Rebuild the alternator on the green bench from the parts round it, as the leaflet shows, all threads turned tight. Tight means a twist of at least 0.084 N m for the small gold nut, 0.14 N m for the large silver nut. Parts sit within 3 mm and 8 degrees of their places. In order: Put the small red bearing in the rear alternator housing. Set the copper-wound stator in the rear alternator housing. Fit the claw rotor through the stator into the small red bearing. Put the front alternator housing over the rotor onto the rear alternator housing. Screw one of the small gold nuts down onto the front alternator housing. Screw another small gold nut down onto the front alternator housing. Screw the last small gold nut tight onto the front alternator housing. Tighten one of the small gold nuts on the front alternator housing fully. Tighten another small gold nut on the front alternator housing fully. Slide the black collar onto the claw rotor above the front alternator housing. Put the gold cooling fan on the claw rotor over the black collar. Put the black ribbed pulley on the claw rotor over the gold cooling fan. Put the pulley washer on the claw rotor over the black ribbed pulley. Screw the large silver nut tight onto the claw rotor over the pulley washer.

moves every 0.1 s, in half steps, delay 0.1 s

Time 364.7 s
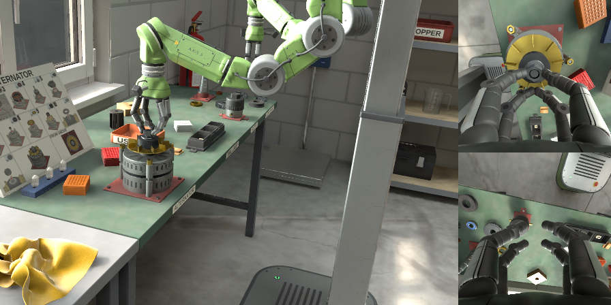C521 R528594737500600500492500400023t518481646i518520647m482519646r482481647e573555679 L455613577500600500408500539020t518517647i518481646m482494647r482506647e529569570

L500498498500486500500t500501499i500498499m500498499r500501499
L496498499500456500500t500501499i500498499m500498499r500502499
L492500500500426500500t500505500i500494500m500493500r500507500
L487500498500406500500t500511500i500491501m500484500r500516500
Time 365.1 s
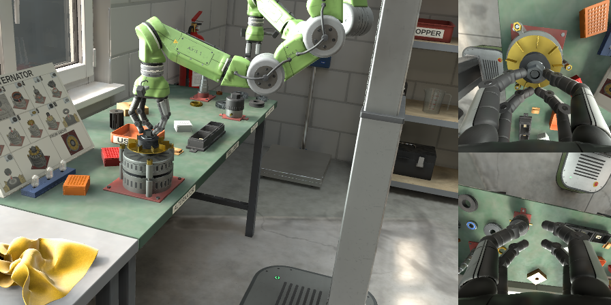C521 R528594737500600500492500400023t518481646i518520647m482519646r482481647e573555679 L453613577500600500400500508026t518520646i518478646m482491646r482509646e528567570

L487500496500394500500t500511500i500493501m500484501r500516501
L488498492500390500500t500505500i500498500m500488500
L490498490500390500500t500499500i500502500
L491498487500390500500t500495500r500502500
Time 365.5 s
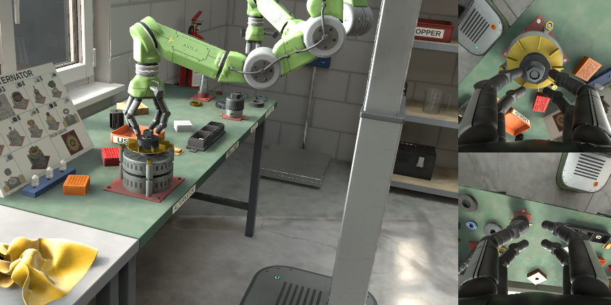C521 R528594737500600500492500400023t518481646i518520647m482519646r482481647e573555679 L450613576500600500426500432040t518529646i518473646m482476647r482524647e526563570

L493500485500390500500
L496500482500390500500
L501498484500390500500
L505498483500390500500
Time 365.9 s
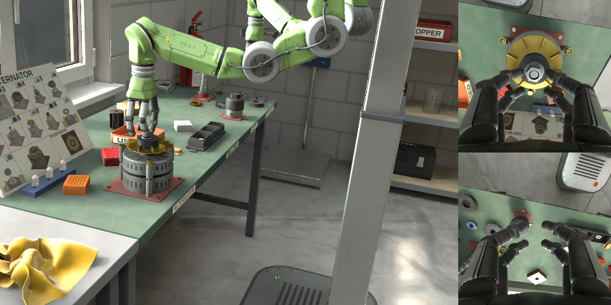C521 R528594737500600500492500400023t518481646i518520647m482519646r482481647e573555679 L449613573501600500502500400034t518525646i518475646m482475647r482525647e525559569

L507498484500390500500
L509498486500390500500
L512498487500392500500
L514500491500390500500
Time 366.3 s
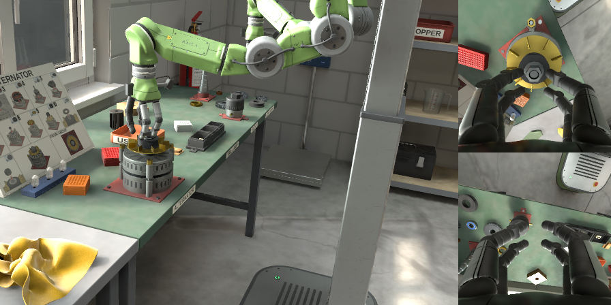C521 R528594737500600500492500400023t518481646i518520647m482519646r482481647e573555679 L451613570500600501576500435034t518525646i518475646m482475647r482525647e527556568

L517500493500390500500
L517498494500390500500
L518498498500390500500
L517498505500392500500
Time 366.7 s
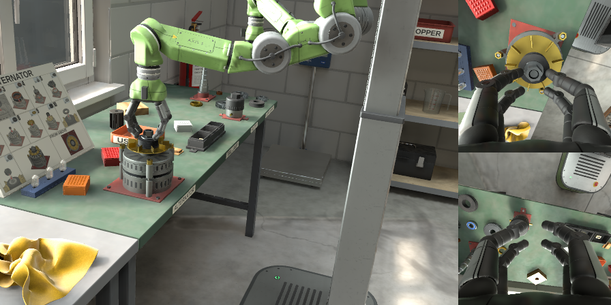C521 R528594737500600500492500400023t518481646i518520647m482519646r482481647e573555679 L454613569500600501599500513034t518525646i518475646m482475647r482525647e531553568

L516500507500392500500
L514500509500390500500
L513500512500390500500
L509498513500390500500
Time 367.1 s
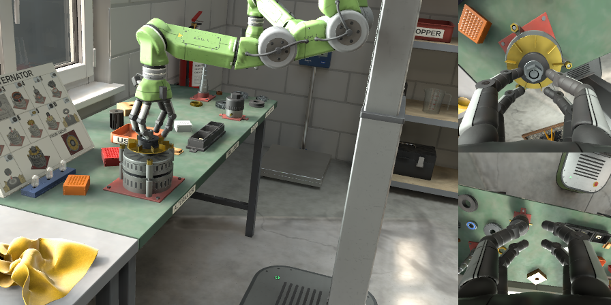C521 R528594737500600500492500400023t518481646i518520647m482519646r482481647e573555679 L457613571500600500557500582034t518525646i518475646m482475647r482525647e534549568

L507498513500392500500
L504500511500408500500
L502498510500430500500
L501498506500462500500
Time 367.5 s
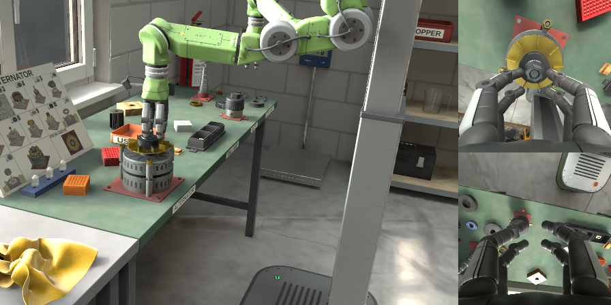C521 R528594737500600500492500400023t518481646i518520647m482519646r482481647e573555679 L457613574500600500491500600034t518525646i518475646m482475647r482525647e535546569

L502500502500488500500
hold
L502498498
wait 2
Lt500496500i500505500m500505500r500494500
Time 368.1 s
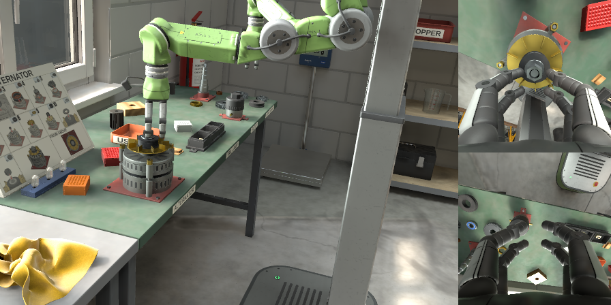C521 R528594737500600500492500400023t518481646i518520647m482519646r482481647e573555679 L458613574500600500486500599034t518525646i518475646m482475647r482525647e534545569

hold
Lt500496500
Lt500496500i500505500m500505500r500494500
Lt500496500i500505500m500505500r500494500
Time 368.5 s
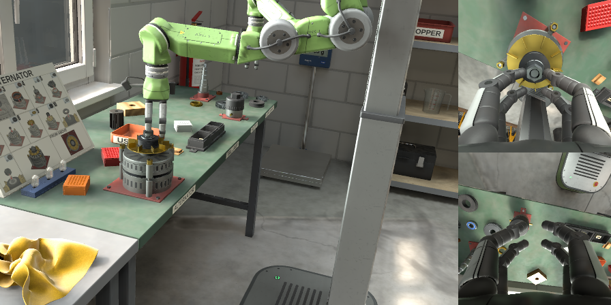C521 R528594737500600500492500400023t518481646i518520647m482519646r482481647e573555679 L457613574500600500486500599025t518520646i518480646m482480647r482519647e534545569

Lt500496500m500505500r500494500
Lt500498500i500499500m500505500r500494500
Lt500501500m500505500r500494500
Lm500505500r500494500
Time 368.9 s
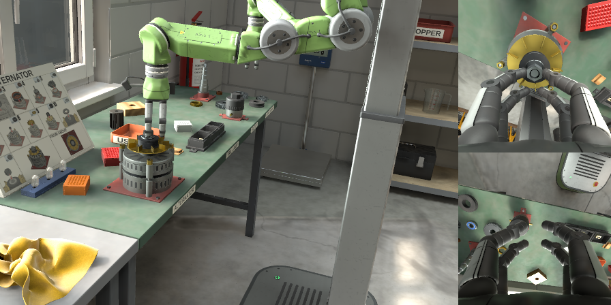C521 R528594737500600500492500400023t518481646i518520647m482519646r482481647e573555679 L457613574500600500486500599023t518518647i518480647m482486647r482512647e534545569

Lm500505500r500494500
Lm500505500r500494500
Lm500505500
Lm500505500
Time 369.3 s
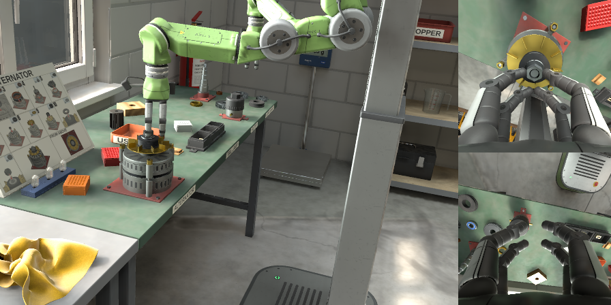C521 R528594737500600500492500400023t518481646i518520647m482519646r482481647e573555679 L458613574500600500486500599024t518519647i518480647m482491647r482506648e534545569

Lt500496499i500506498m500506498r500493497
Lt500488495i500518493m500516491r500482490
Lt500495500i500501500m500504499r500498499
Lt500494498i500509497m500511495r500489495
Lt500487495i500519492m500521489r500478488
Lt500481491i500529486m500530482r500469481
Lr500470481
L502498498500514500500t500481491e500508500
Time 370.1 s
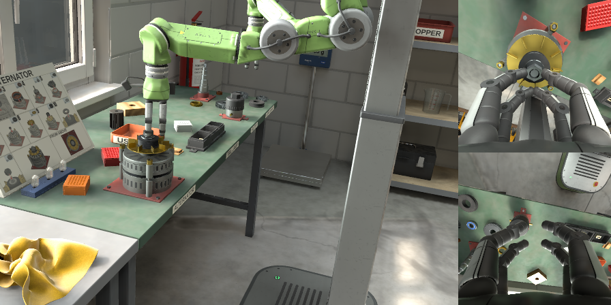C521 R528594737500600500492500400023t518481646i518520647m482519646r482481647e573555679 L458613574500600500486500599018t518516646i518482646m482494646r482504647e534545569

L503498493502542500500i500528487
L502498487502572500500
L499498484500596500500
L495498485500608500500
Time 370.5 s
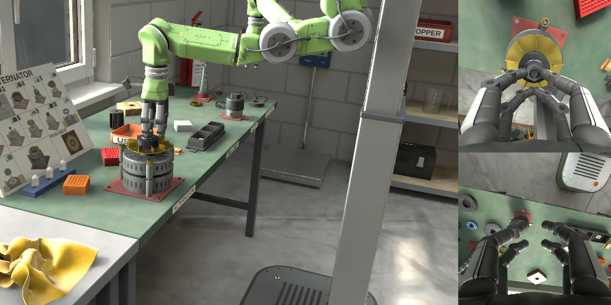C521 R528594737500600500492500400023t518481646i518520647m482519646r482481647e573555679 L457613572500600500526500597018t518516646i518482646m482494646r482504647e534548568

L491498486500612500500
L489498488500614500500
L488498490500612502500
L487498495500612500500
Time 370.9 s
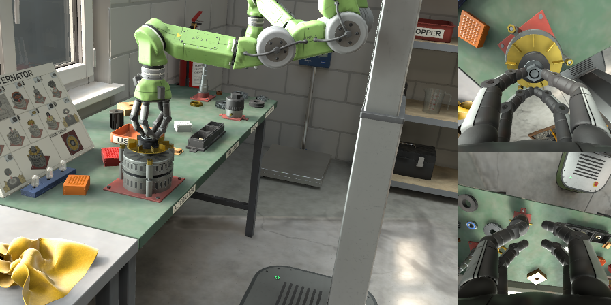C521 R528594737500600500492500400023t518481646i518520647m482519646r482481647e573555679 L455613569501600500590500544018t518516646i518482646m482494646r482504647e532551568

L485498497500614500500
L484498501502614500500
L487498505500612500500
L487498509500612500500
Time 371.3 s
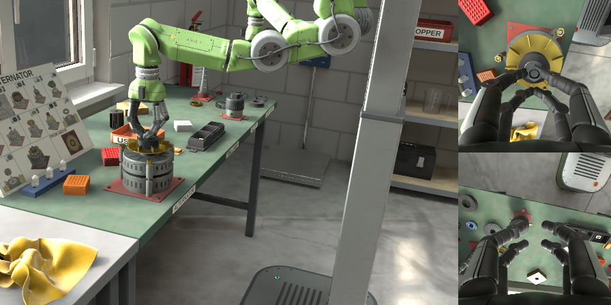C521 R528594737500600500492500400023t518481646i518520647m482519646r482481647e573555679 L451613569501600500592499461018t518516646i518482646m482494646r482504647e528554568

L490498512500614500500
L493498514500612500500
L497498515500614500500
L499498516502614500500
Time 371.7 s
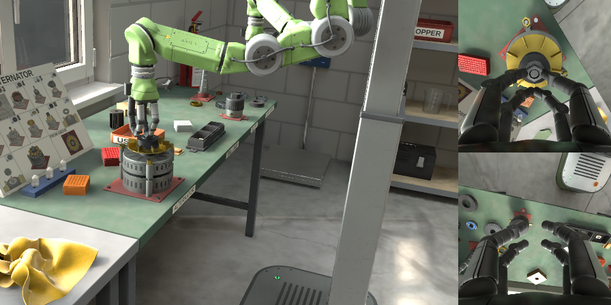C521 R528594737500600500492500400023t518481646i518520647m482519646r482481647e573555679 L449613572500600499531499405018t518516646i518482646m482494646r482504647e526556569

L503498516502612500500
L507498515500612500500
L509498514500612502500
L513498514500612500500
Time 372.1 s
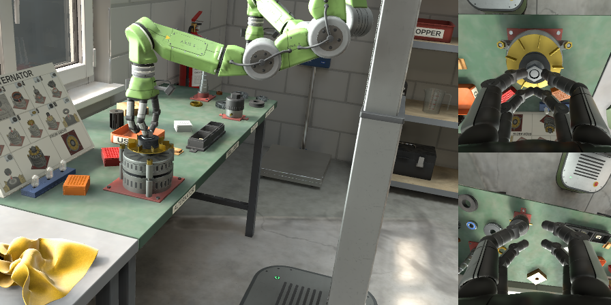C521 R528594737500600500492500400023t518481646i518520647m482519646r482481647e573555679 L449613575500600500448500415018t518516646i518482646m482494646r482504647e526560570

L516498511500612500500
L518498507500614500500
L519498502500612500500
L516498501500602500500
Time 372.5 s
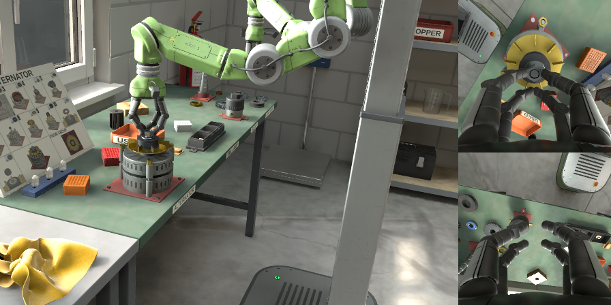C521 R528594737500600500492500400023t518481646i518520647m482519646r482481647e573555679 L452614578500600500401500484018t518516646i518482646m482494646r482504647e529563570

L514498497500584500500
L510498498500556500500
L505498497500524500500
hold
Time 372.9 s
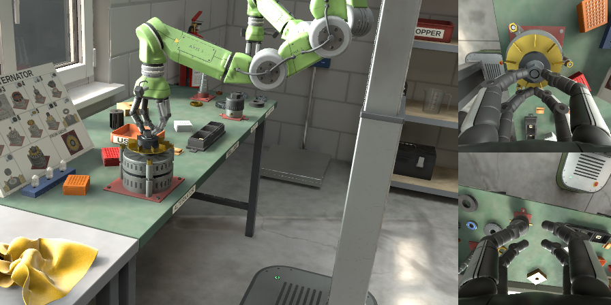C521 R528594737500600500492500400023t518481646i518520647m482519646r482481647e573555679 L455614578500600500407500537018t518516646i518482646m482494646r482504647e530565570

L502498500500500500500
hold
Lt500490496i500515495m500516493r500484492
L502498500500498500500t499500500i500501500m500501500r500499500
L502498500500496500500t500501500i500499500m500499500r500501500
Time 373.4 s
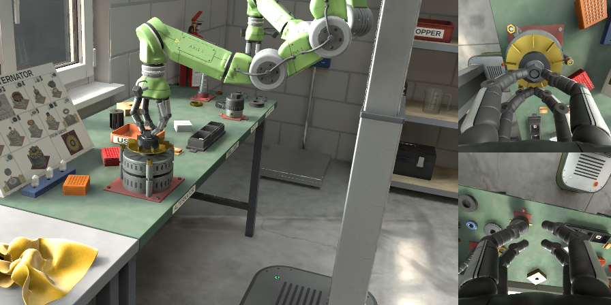C521 R528594737500600500492500400023t518481646i518520647m482519646r482481647e573555679 L455614577500600500407500537019t518517646i518482646m482493647r482504647e530565570

L500498500500494500500t500501500i500499500m500499500r500501500
L498500498500474500500t500501499i500498499m500499499r500501499
L492500500500442500500t500502499i500498499m500498499r500502499
L489498498500414500500t500509500i500491500m500488499r500512499
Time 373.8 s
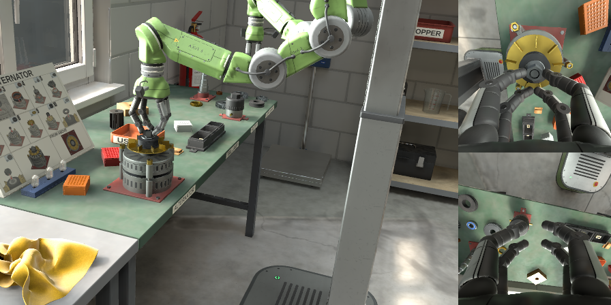C521 R528594737500600500492500400023t518481646i518520647m482519646r482481647e573555679 L453614578500600500401500515024t518519646i518479646m482491647r482507647e529564570

L487498496500398500500t501511501i500491501m500484500r500518500
L487500495500392500500t501508501
L486498493500392502500t500502500i500498500
L489498488500390502500t500497500i500501500
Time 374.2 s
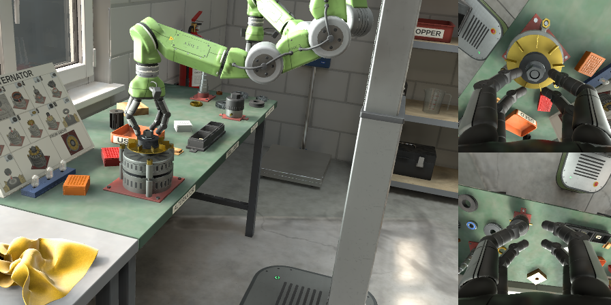C521 R528594737500600500492500400023t518481646i518520647m482519646r482481647e573555679 L450613577500600500421500439042t519529647i518471647m482476647r482523647e527560570

L493498485500390500500t500496500i500503500r500502500
L496498482500390500500i500503500
L498500482500390500500i500503500
L503500483500390500500
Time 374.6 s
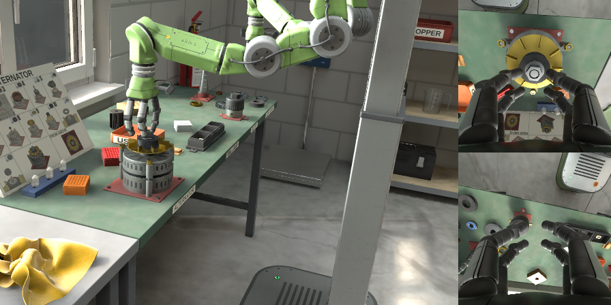C521 R528594737500600500492500400023t518481646i518520647m482519646r482481647e573555679 L449614573500600500493500400035t518525647i518474646m482475647r482525647e526556569

L505498483500392500500
L509498484500392500500
L511498485500390500500e507494496
L514500489500390500500
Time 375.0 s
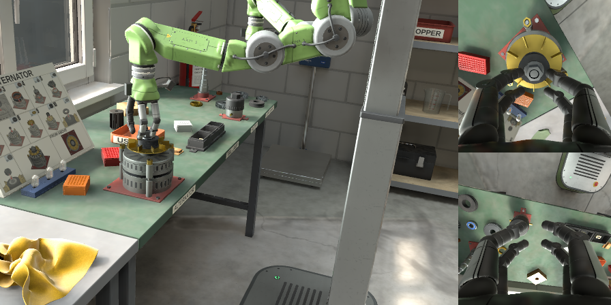C521 R528594737500600500492500400023t518481646i518520647m482519646r482481647e573555679 L450613570500600500569500428034t518525647i518475646m482475647r482525647e527553568

L517498493500390500500
L519500494500390500500
L518500496500390500500
L516498501500390500500e512494500
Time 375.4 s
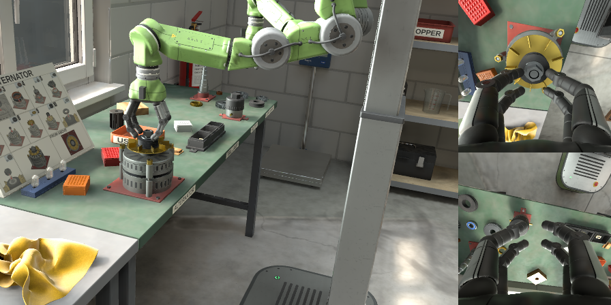C521 R528594737500600500492500400023t518481646i518520647m482519646r482481647e573555679 L453614569500600500600500503034t518525647i518475646m482475647r482525647e531550568

L517498505500390500500e515502501
L516498509500390500500e513506502
L515500511500390500500e511506502
L511500512500390500500e507504503
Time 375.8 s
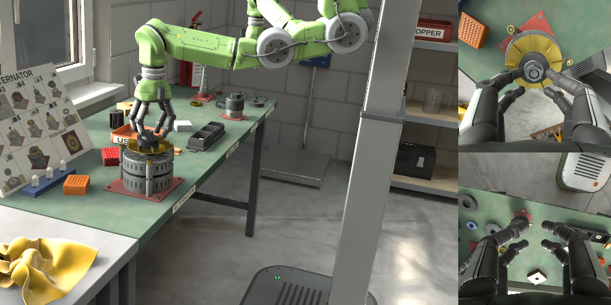C521 R528594737500600500492500400023t518481646i518520647m482519646r482481647e573556679 L457613571500600500564500577034t518525647i518475646m482475647r482525647e534551568

Re500498500 L507500515500390500500e505508503
L505498513500400500500e503504504
L502498512500418500500e500496502
L502498508500444500500
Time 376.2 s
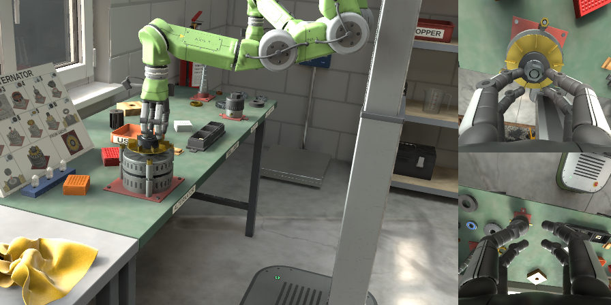C521 R528594737501600500492500400023t518481646i518520647m482519646r482481647e573555679 L457613574500600500496500600034t518525647i518475646m482475647r482525647e534551569

L500500502500476500500
L502500500
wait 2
Lt500495500i500505500m500505500r500494500
hold
